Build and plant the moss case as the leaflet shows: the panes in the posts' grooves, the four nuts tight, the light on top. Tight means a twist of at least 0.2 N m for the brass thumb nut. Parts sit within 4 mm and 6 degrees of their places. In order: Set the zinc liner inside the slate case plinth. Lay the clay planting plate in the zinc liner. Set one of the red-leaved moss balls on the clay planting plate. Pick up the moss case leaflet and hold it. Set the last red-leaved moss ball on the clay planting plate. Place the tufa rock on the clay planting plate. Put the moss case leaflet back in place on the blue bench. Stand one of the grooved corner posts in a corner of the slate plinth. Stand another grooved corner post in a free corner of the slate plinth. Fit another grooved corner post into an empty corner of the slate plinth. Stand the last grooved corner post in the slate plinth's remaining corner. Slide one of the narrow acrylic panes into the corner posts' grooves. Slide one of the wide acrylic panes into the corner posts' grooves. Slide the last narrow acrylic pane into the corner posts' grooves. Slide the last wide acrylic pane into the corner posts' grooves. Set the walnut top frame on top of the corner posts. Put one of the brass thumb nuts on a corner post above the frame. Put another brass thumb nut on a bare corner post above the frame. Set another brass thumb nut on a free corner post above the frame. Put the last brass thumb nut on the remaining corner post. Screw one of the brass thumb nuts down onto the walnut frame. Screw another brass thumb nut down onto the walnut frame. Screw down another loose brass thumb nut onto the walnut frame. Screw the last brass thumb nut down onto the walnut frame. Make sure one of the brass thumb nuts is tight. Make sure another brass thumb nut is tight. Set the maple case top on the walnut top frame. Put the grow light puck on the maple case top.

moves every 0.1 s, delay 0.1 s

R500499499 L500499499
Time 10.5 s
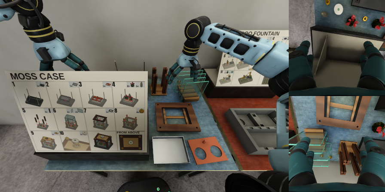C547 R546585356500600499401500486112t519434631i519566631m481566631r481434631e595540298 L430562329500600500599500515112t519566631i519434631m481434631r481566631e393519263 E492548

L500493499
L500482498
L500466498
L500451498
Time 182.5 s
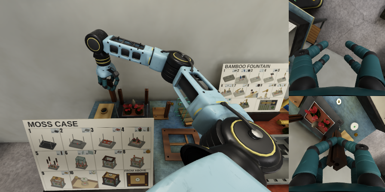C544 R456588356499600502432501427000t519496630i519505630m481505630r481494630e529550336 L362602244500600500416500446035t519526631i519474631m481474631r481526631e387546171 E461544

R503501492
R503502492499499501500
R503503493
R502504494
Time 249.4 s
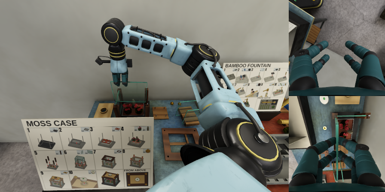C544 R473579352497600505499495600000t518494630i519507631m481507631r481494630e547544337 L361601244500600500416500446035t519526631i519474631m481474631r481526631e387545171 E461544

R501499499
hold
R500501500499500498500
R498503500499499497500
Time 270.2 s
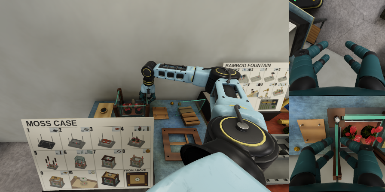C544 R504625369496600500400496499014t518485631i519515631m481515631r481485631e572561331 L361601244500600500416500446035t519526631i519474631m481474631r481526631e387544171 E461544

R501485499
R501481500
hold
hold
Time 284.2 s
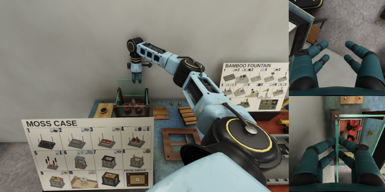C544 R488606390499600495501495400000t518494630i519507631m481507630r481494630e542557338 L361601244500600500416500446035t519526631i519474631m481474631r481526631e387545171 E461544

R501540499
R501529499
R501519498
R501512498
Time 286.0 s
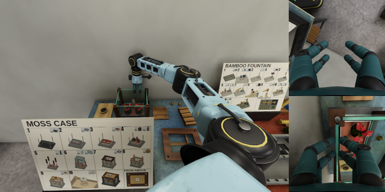C544 R488624390499600496501496400006t518489630i519511631m481511631r481489631e541564337 L361601244500600500416500446035t519526631i519474631m481474631r481526631e387545171 E461544

hold
hold
hold
hold
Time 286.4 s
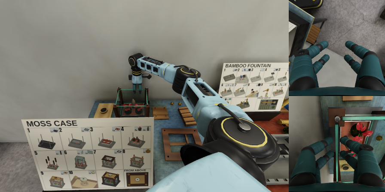C544 R488624390499600496501496400014t518485631i519515631m481515631r481485631e541564337 L361601244500600500416500446035t519526631i519474631m481474631r481526631e387545171 E461544

hold
R501487499t500489500i500512500m500512500r500488500
R503474498t500481500i500519500m500519500r500481500
R511459491i500517500
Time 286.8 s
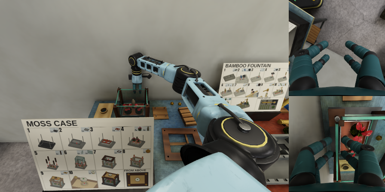C544 R488623390499600496501496400025t518479631i519520631m481520631r481480631e541564337 L361601244500600500416500446035t519526631i519474631m481474631r481526631e387545171 E461544

R522452482t500491500m500510500
R539461469501500500500e555487496
R553476459e570490488
R563492451e579493478
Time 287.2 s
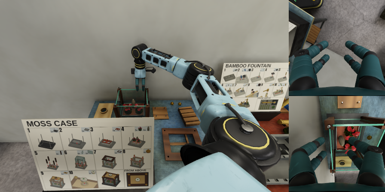C544 R495609384499600497501497400051t518466631i519533631m481533631r481467631e552560337 L362601244500600500416500446035t519526631i519474631m481474631r481526631e387545171 E461544

R567503447500501499500
R568511446
R567516446
R566521446
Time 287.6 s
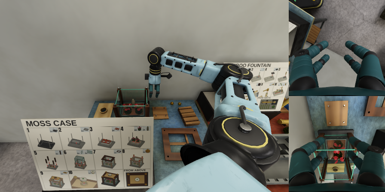C544 R516610369499600499500499400051t518466631i519534631m481534631r481466631e577557328 L361601244500600500416500446035t519526631i519474631m481474631r481526631e386545171 E461544

R565524447499500500500
R565526448
R564527448500500500500
R564527448e537477432
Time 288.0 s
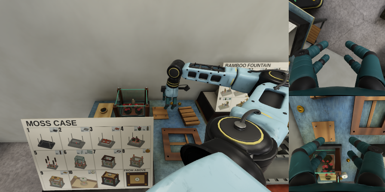C544 R536617352499600499500499400051t518466631i519534631m481534631r481466631e597552311 L361601244500600500416500446035t519526631i519474631m481474631r481526631e386545171 E461544

R563528449500501499500
R555534454
R545542462
R530543475
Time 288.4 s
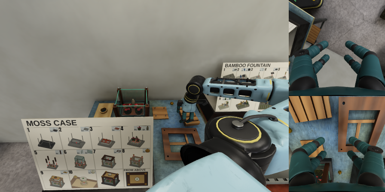C544 R556628337500600500499500400051t518466631i519534631m481534631r481466631e607545290 L361601244500600500416500446035t519526631i519474631m481474631r481526631e386545172 E461544

R516539486
R507526494500500500500e499503506
Re500506503
hold
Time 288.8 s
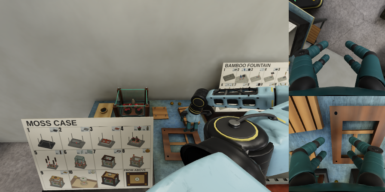C544 R561640332500600500499500400051t518466631i519534631m481534631r481466631e608543287 L361601244500600500416500446035t519526631i519474631m481474631r481526631e386545172 E461544

hold
hold
hold
hold
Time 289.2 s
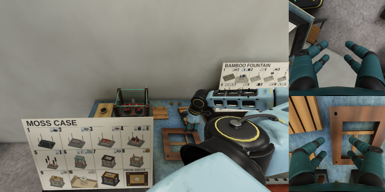C544 R561640332500600500499500400051t518466631i519534631m481534631r481466631e608544287 L361601244500600500416500446035t519526631i519474631m481474631r481526631e386545172 E461544

hold
R500500500
hold
hold
R500499500
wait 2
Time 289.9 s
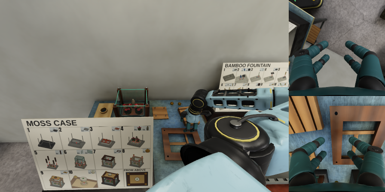C544 R561640332500600500499500400051t518466631i519534631m481534631r481466631e608544287 L361601244500600500416500446035t519526631i519474631m481474631r481526631e386545172 E461544

R500500499
R500504499
R500510499
R500515500
R500517500500501500500
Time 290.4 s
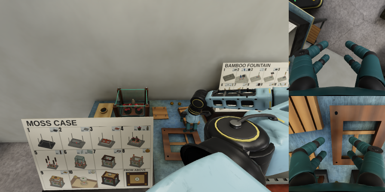C544 R561641332500600500499500400051t518466631i519534631m481534631r481466631e608544288 L361601244500600500416500446035t519526631i519474631m481474631r481526631e386545172 E461544

R500517500
R500517499
R501516499
R501516499
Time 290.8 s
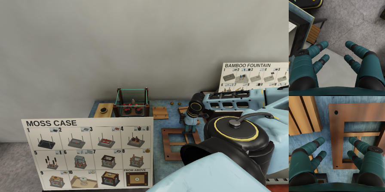C544 R561647333500600500499500400051t518466631i519534631m481534631r481466631e607546292 L361601244500600500416500446035t519526631i519474631m481474631r481526631e386545172 E461544

R501516499
R500516499
R500516499
R500516499
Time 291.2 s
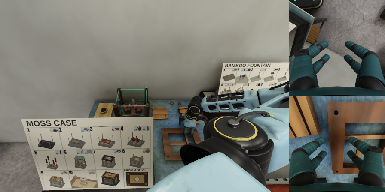C544 R561652333500600500498500400051t518466631i519534631m481534631r481466631e605547295 L361601244500600500416500446035t519526631i519474631m481474631r481526631e386545172 E461544

R501514499
hold
hold
hold
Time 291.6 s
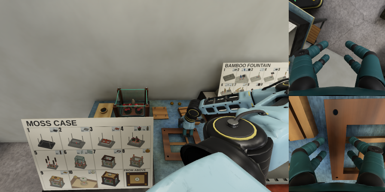C544 R561657332500600500498500400051t518466631i519534631m481534631r481466631e604549298 L361601244500600500416500446035t519526631i519474631m481474631r481526631e386545172 E461544

hold
hold
R501502501t500505500i500495500m500495500r500505500
hold
Rt500505500m500495500r500505500
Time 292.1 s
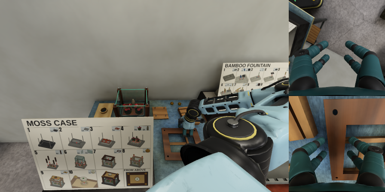C544 R561657333500600499498499400048t518469631i519533631m481532631r481468631e604549299 L361601244500600500416500446035t519526631i519474631m481474631r481526631e386545172 E461544

Rt500505500m500495500r500505500
Rt500505500m500495500r500505500
Rt500505500i500500501m500495500r500505500
Rt500505500m500495500r500505500
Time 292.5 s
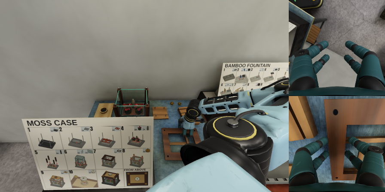C544 R561657333500600499498499400042t518474631i519533631m481526631r481474631e604549299 L361601244500600500416500446035t519526631i519474631m481474631r481526631e386545172 E461544

Rt500499500m500499500r500505500
Rt500504499i500492499m500491498r500507498
Rt500514495i500475494m500476491r500521492
Rt500524490i500462486m500463482r500534483
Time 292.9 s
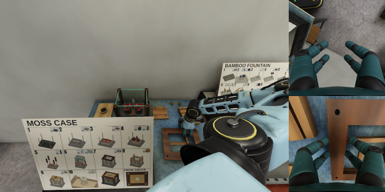C544 R561657333500600499498499400039t518477631i519532631m481526631r481477631e604549299 L361601244500600500416500446035t519526631i519474631m481474631r481526631e386545172 E461544

R501502500t500524489i500465486m500459478r500537480
Ri500467487
hold
Rt500522490m500460479
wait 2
R501488501
R501473500
R501454500e511486469
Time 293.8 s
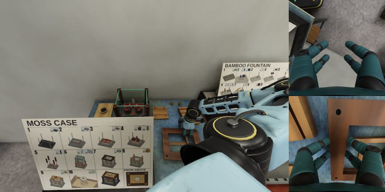C544 R561657333500600499498499400031t518480630i519526630m481525631r481478630e604549299 L361601244500600500416500446035t519526631i519474631m481474631r481526631e386545172 E461544

R501442498e512484462
R501434498e509486462
R500432498500500500500e508487462
R499431499500502500500e505490467
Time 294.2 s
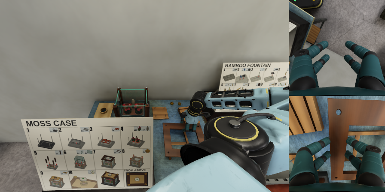C544 R561640333500600501498500400030t518480629i519527630m481525631r481479630e608544288 L361601244500600500416500446035t519526631i519474631m481474631r481526631e386545172 E461544

R496433500499506500500e504494474
R490437502499518500500e501499489
R483444504499530501500
R476456506499540501500
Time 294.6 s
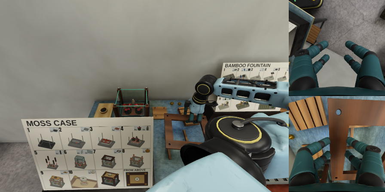C544 R560619333500600501491501400030t518480629i519527630m481525631r481479630e609541278 L361601244500600500416500446035t519526631i519474631m481474631r481526631e386545172 E461544

R472468508499546501500
R470479509499549501500
R470486509499550501500
R470492508500550501500e492510533
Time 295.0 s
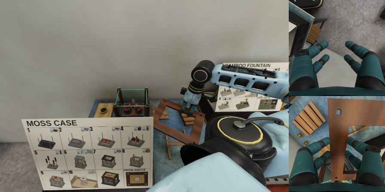C544 R552607336500600500447500415030t518480629i519527630m481525631r481479630e608542285 L361601244500600500416500446035t519526631i519474631m481474631r481526631e386545172 E461544

R470495508500550502500
R470497508500550502500
R470499509500550502500
R470499509500549501500
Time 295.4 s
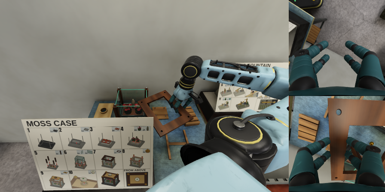C544 R542605339500600500410500457030t518480629i519527630m481525631r481479630e605545295 L361601244500600500416500446035t519526631i519474631m481474631r481526631e386545172 E461544

R469499509500549501500
R469499509500550501500
R470499508501550502500
R470499509501550502500
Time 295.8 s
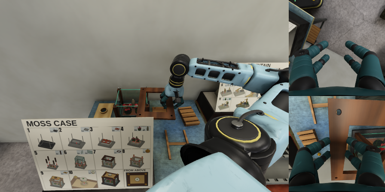C544 R532605342500600500401500511030t518480629i519527630m481525631r481479630e600548307 L361601244500600500416500446035t519526631i519474631m481474631r481526631e386545171 E461544

R469499509501550502500t500521491i500467485
R467498509501550502500
R465498510501550501500
R461496511501550501500
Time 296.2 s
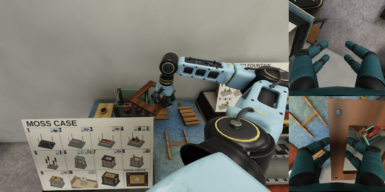C544 R521605345500600500422499562031t518480629i519527630m481525631r481479630e593553316 L361601244500600500416500446035t519526631i519474631m481474631r481526631e386545171 E461544

R457495512501549501500
R451493514501547501500e453515532
R445491516501542501500
R440488518501531501500
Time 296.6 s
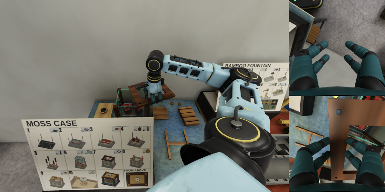C544 R508604349500600500466500594030t518480629i519527630m481525631r481479630e580559326 L361601244500600500416500446035t519526631i519474631m481474631r481526631e386545171 E461544

R438487518502519501500
R439492518502510501500
R444500517
R459514512
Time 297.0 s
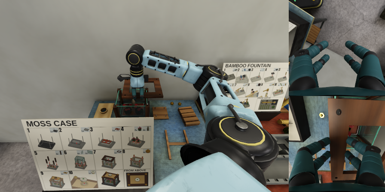C544 R488601356500600500494500600030t518480629i519527630m481525631r481479630e560562335 L361601244500600500416500446035t519526631i519474631m481474631r481526631e387545171 E461544

R477523507
R491521502
hold
hold
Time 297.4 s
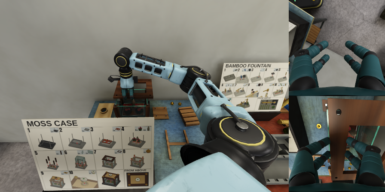C544 R478606359500600501496499600030t518480629i519527630m481525631r481479630e550565336 L362601244500600500416500446035t519526631i519474631m481474631r481526631e387545171 E461544

hold
hold
R501499500
R499498494502499500500
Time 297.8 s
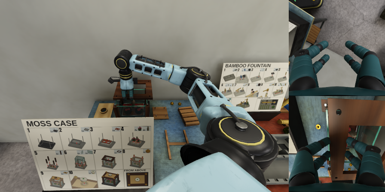C544 R477607359500600501496499600030t518480629i519527630m481525631r481479630e550565336 L361601244500600500416500446035t519526631i519474631m481474631r481526631e387545171 E461544

R494497483503499500500t500520492m500460478r500535481
R491501478504500499500
R492511480503500499500
R495515487e496503500
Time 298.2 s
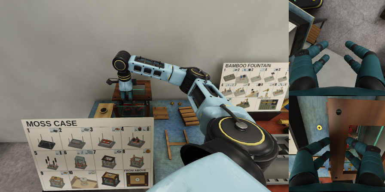C544 R476607355500600504495496600031t518480629i519527630m481525631r481479630e550566336 L361601244500600500416500446035t519526631i519474631m481474631r481526631e387545171 E461544

R498512493
hold
R501501499
hold
